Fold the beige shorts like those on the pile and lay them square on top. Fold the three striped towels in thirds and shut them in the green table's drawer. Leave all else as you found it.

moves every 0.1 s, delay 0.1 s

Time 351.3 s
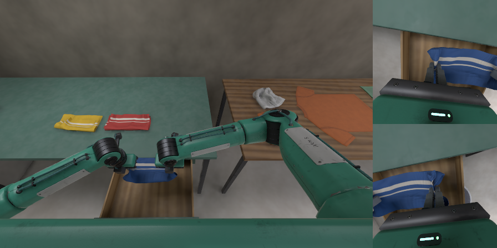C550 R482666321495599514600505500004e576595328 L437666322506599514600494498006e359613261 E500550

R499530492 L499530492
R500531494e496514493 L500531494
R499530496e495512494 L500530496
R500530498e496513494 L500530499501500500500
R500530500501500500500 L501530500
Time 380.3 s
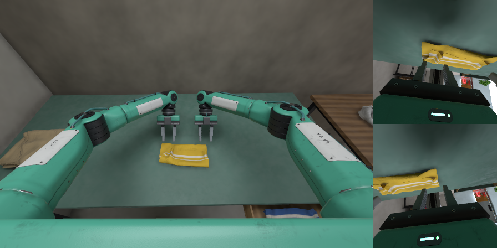C550 R524661357500571429600500500043e581590329 L477661357500571429600500499043e421597326 E500550

R498508485499500500497 L503507490499502500497
R498510485499500500500 L503510489499503500500
R497511485499501500500 L503512489499503500500
R498512487498501500500 L503513490499503500500
R498513489 L502513491499502500500
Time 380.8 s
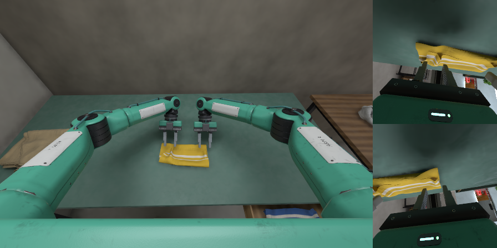C550 R523666349499569428600500499040e583593327 L479666352496569428600500495040e422598326 E500550

R498514492 L502514493
R499515493 L502514494
R499512495 L501512496
R499508497 L500508498
L500504498
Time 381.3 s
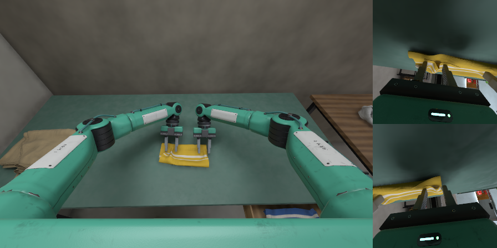C550 R522673346499568427600500499040e582597326 L479673349495568427600500493040e424602324 E500550

R500502499
L500501499
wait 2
R500499499
R499498499500500500492 L500502499500500500493
R498499499
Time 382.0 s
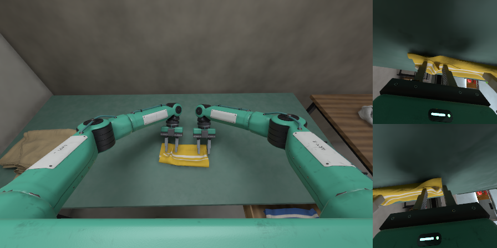C550 R522673346499568427600500499040e582598326 L479673349495568427600500493040e425603324 E500550

R496500499500500500494 L500502499500500500493
R496502499 L499502499
R497503499500500500493 L498502499500500500493
hold
R499501500 L499502499500500501497
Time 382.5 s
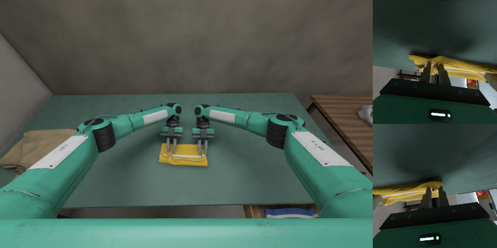C550 R520674346499568427600500499019e581598326 L479674349495568427600499493020e425603324 E500550

R499501500500500500493 L499502499501500501492
hold
hold
L499502499500500500500
R500501499501500500494 L499502499500500500494
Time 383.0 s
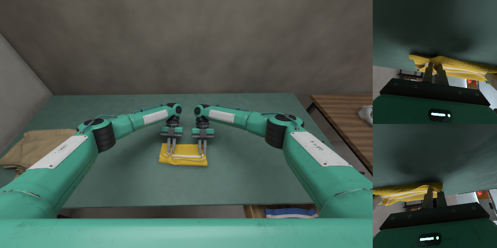C550 R520674346499568427600500499012e580598326 L479674349495568427600500493012e425603324 E500550

R500501499501500500494 L499502499500500500494
hold
hold
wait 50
R501498498 L499498498501500500500
R500493498502500500500 L499493498502500500500
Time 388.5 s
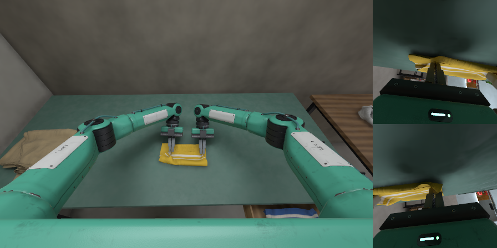C550 R520674346499568427600500499004e581598326 L479674349495568427600500493004e425603324 E500550

R500487498503500500500 L499487497503500500500
R500483496504500500500e513487503 L500483496504500500500e485489503
R500482495505500499500 L499482495505500500500
R500481494506500499500 L499481493506500500500
R499482492506500500500 L499482491506499500500
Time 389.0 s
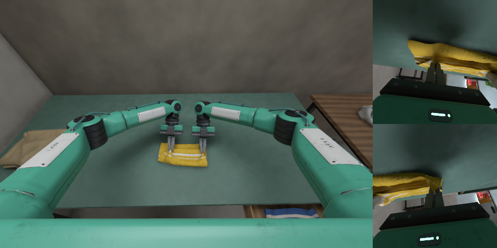C550 R520667345499572431600500499004e587593326 L480667348496572431600499493004e418599325 E500550

R500482490506500500500 L499483490506499500500
R500484489506500500500 L499484488506499500500
R500485489505500500500 L499485487505499500500
R500489490504500500500 L499489489503500500500
R500493493 L499493493502500500500
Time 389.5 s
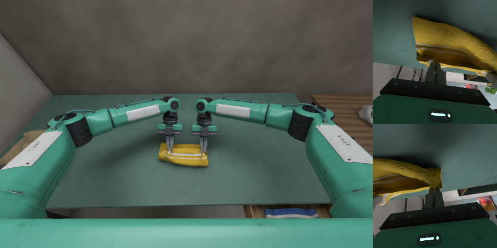C550 R520658340499580439600500498004e596588326 L479658343497580440600500495004e407595324 E500550

R500497496501500500500 L499497496
hold
L500500499500500500500
hold
R501501500 L500501499
R501503501499500500500 L500503501
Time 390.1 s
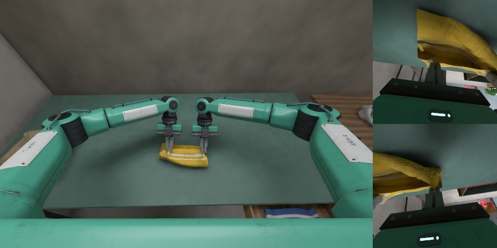C550 R519656338499581441600500498004e598587325 L479656341497581441600500495004e405594323 E500550

R500505503498500500500 L500506503498500500500
R500508506497500500500 L500509506496501501500
R501511508496500500500 L500511508495501501500
R501515509494500500500 L500514509495501501500
R501516509493500499500 L500516509495501500500
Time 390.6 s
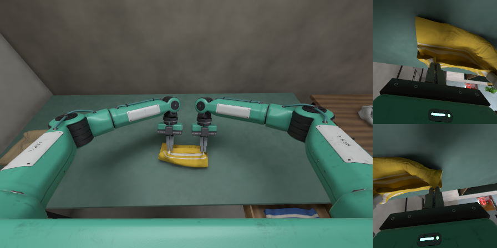C550 R520659341498578438600501498004e595589326 L480659344496578437600500494004e409596324 E500550

R500517508494500499500 L500517509494500500500
R500519507495500500500e480509502 L499518508494500500500
R501522507495500500500e478510502 L500520508495499499500
R502521507496500500513 L500520507496498498500
R503515504497500500500 L499515504497497498500
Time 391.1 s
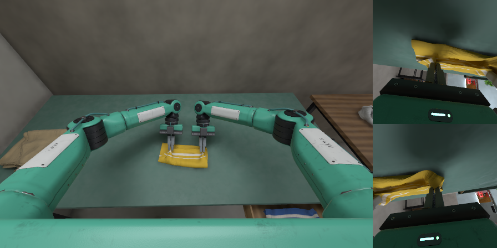C550 R520669346499571429600500498004e584595327 L480668349497570429600498494004e420600325 E500550

R505508502498500500521 L500507502499496497495
R506502501 L501502500500496496500
R507498501500500500504 L500500499500495495500
R504492502 L499500499500495495500
R500488503 L499500499499495495500
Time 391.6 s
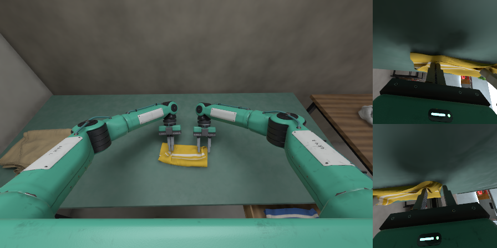C550 R523672348498568427600500498041e581597326 L480672350507568427600492502003e420603323 E500550

R497487502 L500499499499496496500
R498490501 L499500499500497497500e494498500
R499495500 L500500499
hold
hold
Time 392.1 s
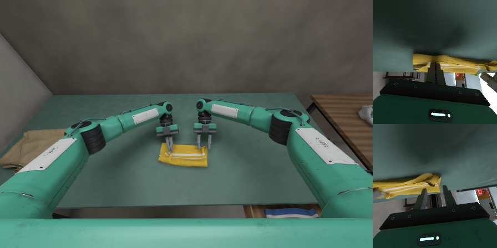C550 R522667349498568427600500498041e583594327 L479672350516567427599486508003e416604322 E500550

hold
R496500502502500500506 L500500499500498499500
R492500505504501500515 L500500499500497498500
R488499508506502499500 L499500499500496497500
R487500509508502499507 L500500499500495496500
R488502507509502500500 L500501499500496495500
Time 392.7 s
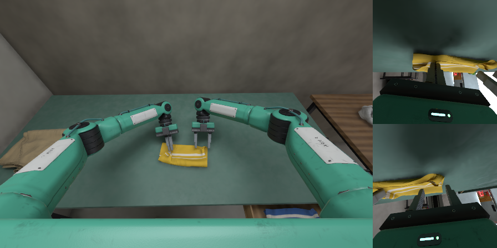C550 R519667351498571430600500497056e581594328 L479672350520566428598483512003e414604321 E500550

R490505503508501500505 L500501499500497496500
R494511501507501500500 L500500499499497497500
R495515500506500500500e497501500
R497516500504500500500 L500500499500498499500
R498512501503500500500 L501500499
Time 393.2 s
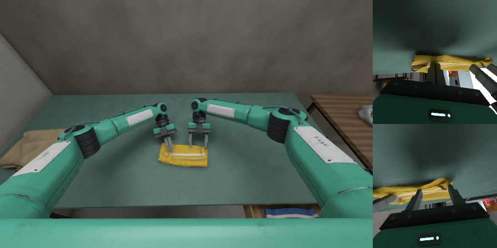C550 R514671354497580440600500495068e580593328 L479672350528564428596477517003e411606319 E500550

R500507499502500500503
R500502499
hold
hold
hold
L500497500
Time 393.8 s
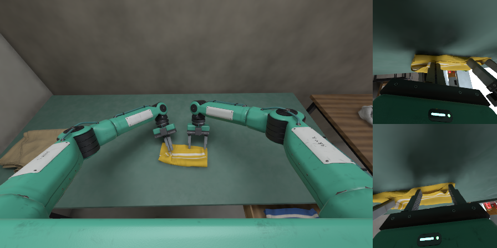C550 R514674354497582443600500495071e580594328 L479672350529564429596477518003e411606319 E500550

L500494501
L500491502
L500491503
L499494505
L499498507
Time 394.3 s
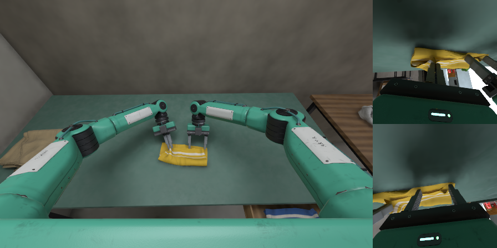C550 R514674354497582443600500495071e580594328 L479668352529564429596477518003e410605320 E500550

L499502509
L500505509
L499508507
L499509505
L499508502
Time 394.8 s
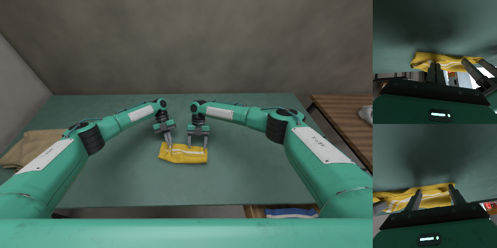C550 R514674354497582443600500495071e580594328 L479670356529564429596477518003e415604321 E500550

L500506501
hold
hold
hold
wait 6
L500501499501501501510
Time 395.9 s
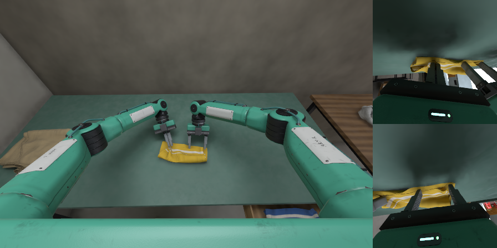C550 R514674354497582443600500495071e580594328 L479672357529564429596477518003e417605322 E500550

L500501499502503502500
L500501499503505504500
L499500499504506506512
L497500499505507508500
L494501498506508508512
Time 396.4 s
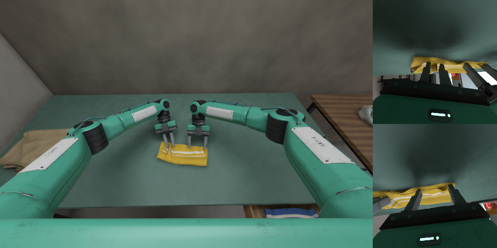C550 R514674354497582443600500495071e580594328 L478672357521568430598482511025e418603323 E500550

L492502498507508508500
L489502499507507508500
L484501500507505506500
L479501500507504504503e480491499
L476501500508503503500e477491498
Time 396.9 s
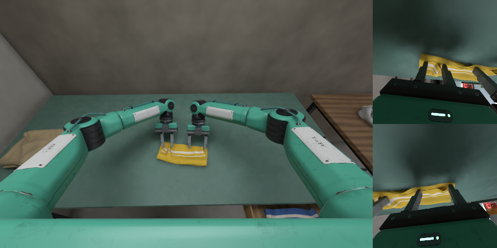C550 R514674354497582443600500495071e579594328 L473673356502578437600495497037e416600324 E500550

R501500499501500500496 L479500500508502503503e477492496
R502495499506500500500 L486495500510501501500
R503489500511500500496 L492490499512501500500
R505483500513500500500 L497485498513500499500
R506482499514500499496 L499484497513500499504
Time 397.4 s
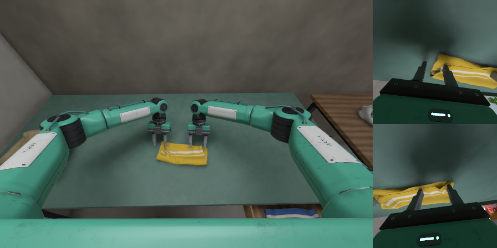C550 R515671354497586450600500495063e585591328 L464671357497588452600500493043e402595322 E500550

R506483499514500499500 L500485497513500499500
R506487497513500500500e520483499 L501488495513500499500
R506489495514500500500 L503490494513499499500
R507490493514500499495 L504491493512499499500
R507492491513500499500 L506491492512499499500
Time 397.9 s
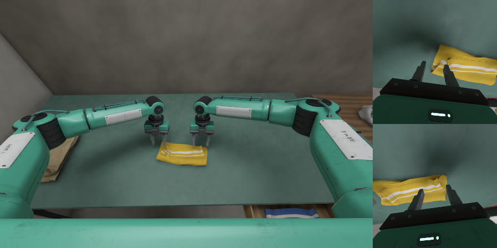C550 R518664353498596473600500495059e597582327 L464664355498597475600500494047e390590318 E500550

R507492491513500499500 L506492492512500499503
R507494491512500500500 L507494492511500499500e492495497
R506496491510500500497 L506496492509500499500
R504498493507500500500 L506498493506500499500
R503499495505500499500 L504499495504500500500
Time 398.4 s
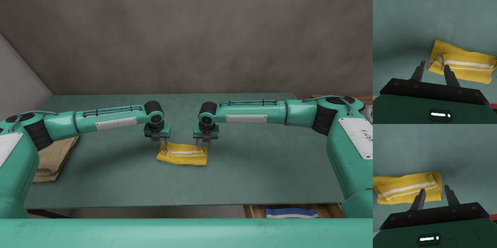C550 R521660349499600496600500495051e606578324 L467660352500600496600500494050e385587316 E500550

L502500497502499500500
hold
R500500499
hold
R500501498
R500503497501501501500 L500502499501501500500
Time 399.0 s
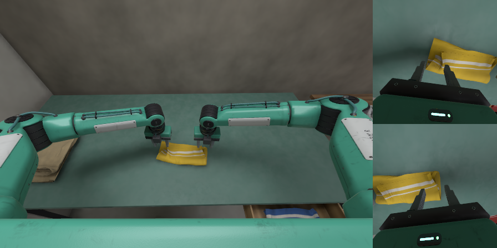C550 R522659348500600500600500495051e608577324 L469659350500600500600500495050e385588315 E500550

R499505496502502501500 L500505498502502499503
R499508495503502501500 L501508498503502498500
R498510493504502501503 L501510498503503498500
R498512492505503502500 L501512498504504498500
R497513493505504502500e501506498 L501513498504504497503
